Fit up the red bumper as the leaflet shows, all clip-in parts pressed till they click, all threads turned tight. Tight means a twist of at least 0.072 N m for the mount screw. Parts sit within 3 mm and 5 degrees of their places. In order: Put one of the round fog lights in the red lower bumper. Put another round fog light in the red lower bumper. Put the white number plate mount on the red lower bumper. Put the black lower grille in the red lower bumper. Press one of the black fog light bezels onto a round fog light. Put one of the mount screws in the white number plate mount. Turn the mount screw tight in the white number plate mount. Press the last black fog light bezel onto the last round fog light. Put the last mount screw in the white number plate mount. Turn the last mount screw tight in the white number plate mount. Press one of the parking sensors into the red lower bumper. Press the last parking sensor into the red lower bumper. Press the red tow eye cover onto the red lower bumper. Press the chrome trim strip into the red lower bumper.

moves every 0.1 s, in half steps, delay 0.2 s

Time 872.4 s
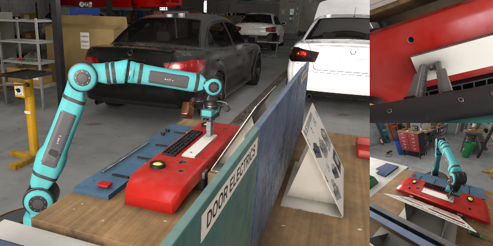C516 R532633661500600500461500408018

hold
R498494500500508498500
R498494500500548498500
R498494500500592498500
R498494500500630498500
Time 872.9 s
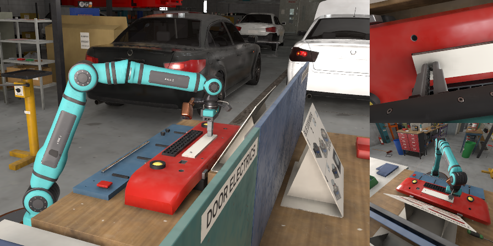C516 R532633661500600500467500406008

R498494500500648498500
R498494500500656498500
R498494500500658498500
R498496500500658498500
R498496500500658498500
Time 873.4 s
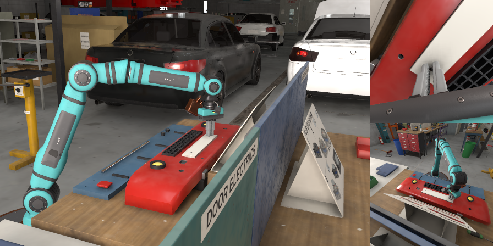C516 R532633661500600500408500462008

R498494500502658498500
R498494500500658498500
R498494500500658498500
R498494500500658498500
R500494500500658498500
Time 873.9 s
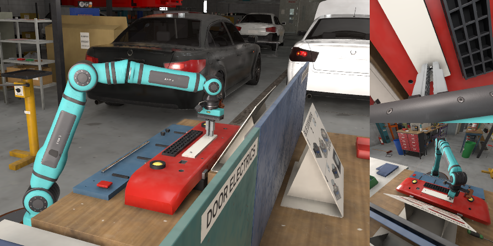C516 R532633661500600500420500561008

R500494500500656498500
R500494500500656498500
R500494500500656498500
R500494500500656498500
R500494500500656498500
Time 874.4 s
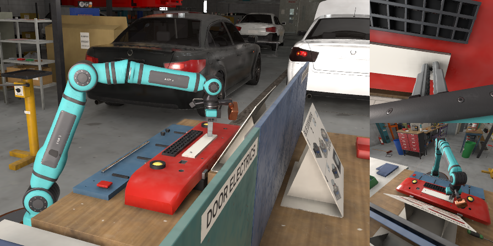C516 R532633661500600500512500599008

R498494500500656498500
R498494500500658500500
R498494500500658500500
R498494500500658500500
R498494500500656500500
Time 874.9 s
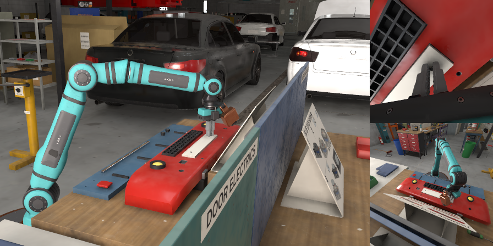C516 R532633661500600500591500540008

R498494500500656500500
R498494500500656500500
R498494500500648500500
R498494500500610500500
R498494500500566500500
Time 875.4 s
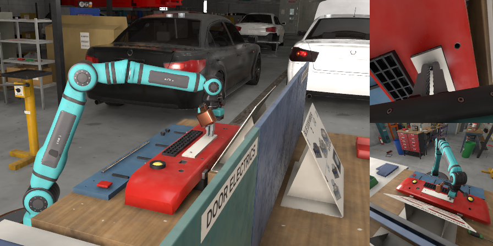C516 R532633661500600500581500442008

hold
hold
hold
hold
R498494500500500500510
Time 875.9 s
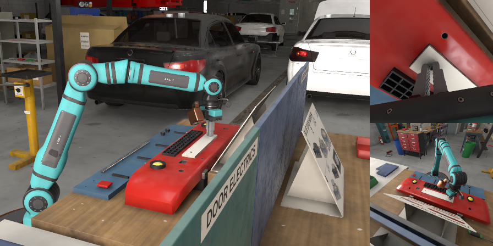C516 R532633661500600500553500415008

hold
hold
hold
R498498498500492498500
R498498498500454498500
R498498498500408500500
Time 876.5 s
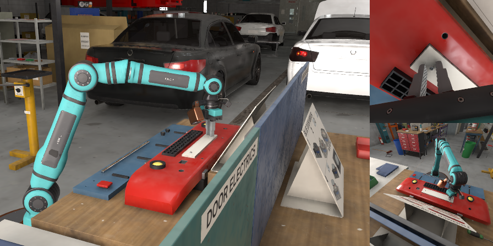C516 R532633661500600500553500415018

R498498500500370500500
R498498500500352500500
R496496500500346500500
R496496500500344500500
R496496500500344500500
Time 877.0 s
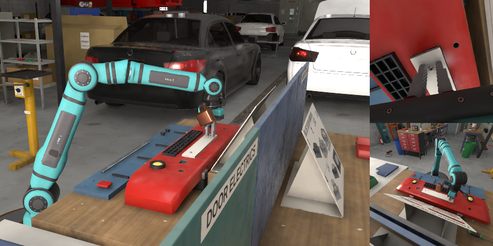C516 R532633661500600500590500456018

R498496500500344500500
R498496498500344500500
R498496498500344498500
R498498498500344498500
R496498500500344500500
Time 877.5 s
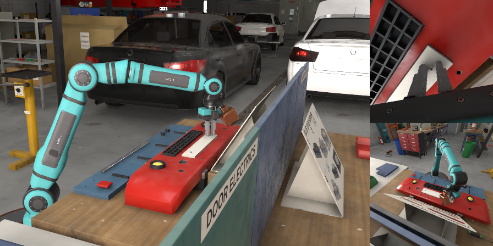C516 R532633661499600500584501555018

R496498500500344500500
R498496500500344500500
R498496498502342500500
R498496498502342500500
R498496498500342500500
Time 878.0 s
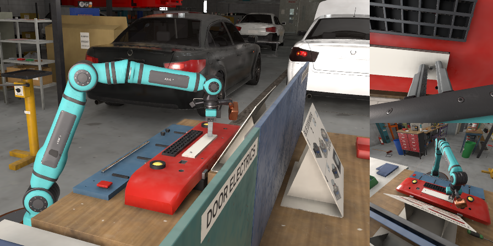C516 R532633661500600499496501600018

R498496500500344500500
R498496500500344500500
R498498500500344502500
R498498498500344502500
R498498498500344500500
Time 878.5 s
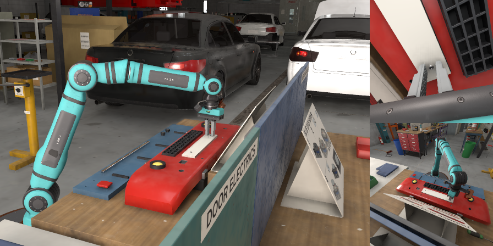C516 R532633661500600500412501547018

R496496500500344500500
R496496500500344500500
R496496500498344500500
R498498500498350500500
R498498500498390500500
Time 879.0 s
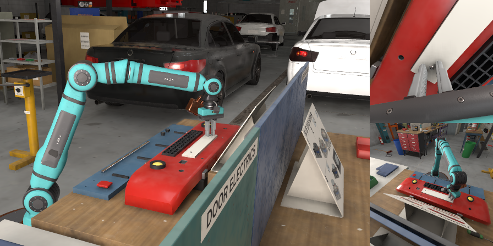C516 R532633661500600500415500448018

R498498500500434500500
hold
hold
hold
R498496498500500500482
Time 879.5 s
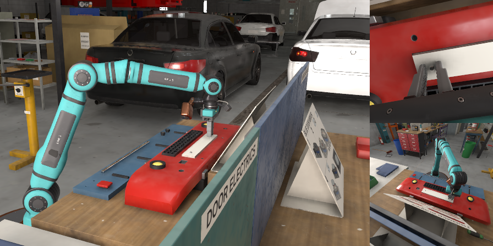C516 R532633661500600500467500406018

hold
hold
R498498500
R498498500500508500500
R498498500500546500500
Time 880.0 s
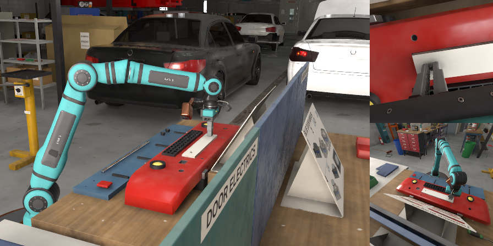C516 R532633661500600500468500405008

R498498500500592500500
R498498500500630500500
R498498500500648500500
R498498500500652500500
R498496500502654498500
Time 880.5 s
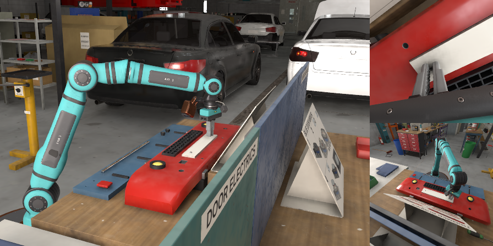C516 R532633661500600500430500429008

R498496500502656498500
R498496500500656498500
R498496500500656498500
R498496500500656498500
R498496500500656498500
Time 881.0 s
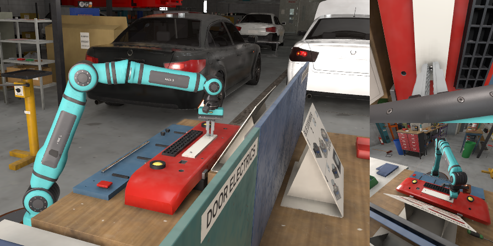C516 R532633661499600500403499523008

R498496500500658498500
R498496500500658498500
R500496500500658498500
R500496500500656498500
R500496500498656498500
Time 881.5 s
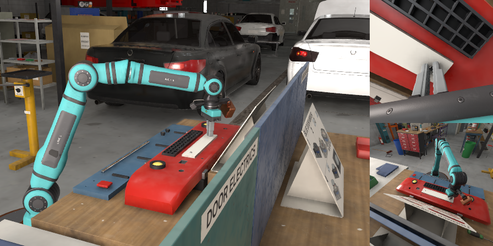C516 R532633661499600500471500596008

R500496500498656498500
R498496500498656498500
R498496500498656498500
R498496500500656498500
R498496500500656500500
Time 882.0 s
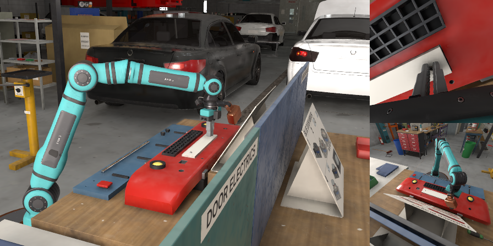C516 R532633661500600500567500574008

R498496500500656500500
R498496500500656500500
R498496500500658500500
R498496500500658500500
R498496500500650500500
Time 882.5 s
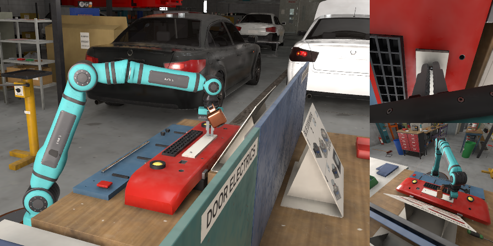C516 R532633661500600500598500480008

R498496500500610500500
R498496500500564500500
hold
hold
hold
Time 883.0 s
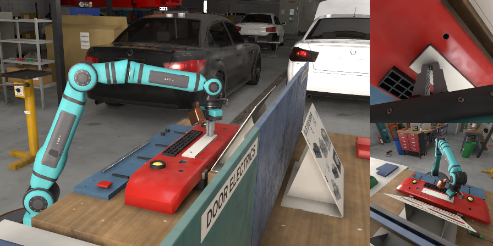C516 R532633661500600500555500417008

hold
R498496500500500500510
hold
hold
hold
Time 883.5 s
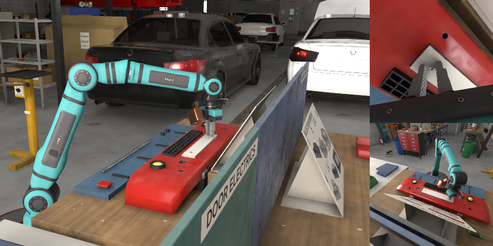C516 R532633661500600500553500415018

R498498498500492498500
R498498498500454498500
R498496498500410500500
R496496500500372500500
R498496500500352500500
R496498500500346500500
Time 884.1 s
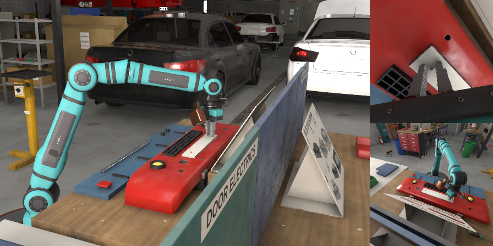C516 R532633661500600500567500426018

R498496500500344500500
R498498500500344500500
R498496500500344500500
R496496498500342498500
R496496498500342498500
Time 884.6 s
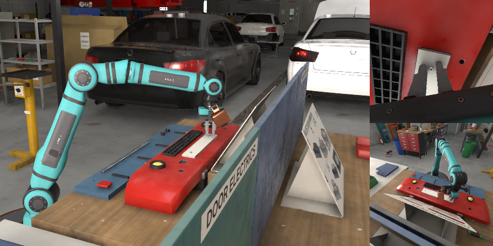C516 R532633661500600500599500516018

R496496498500342498500
R498498500500344500500
R498498500500344500500
R498498500500344500500
R498496498500344500500
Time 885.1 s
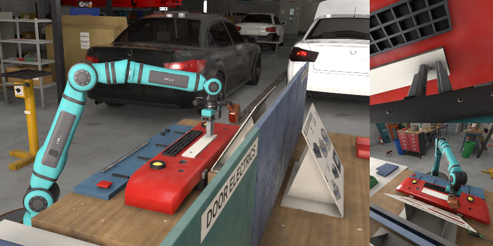C516 R532633661500600500536500593018

R496496498500344500500
R498496498500344500500
R498496500500344502500
R498498500500344502500
R498498500500344502500
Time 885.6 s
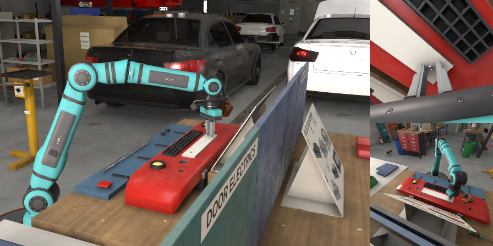C516 R532633661500600499438501579018

R498498500500344500500
R498496498500344500500
R498496498500342500500
R498496498500342502500
R496498500500342502500
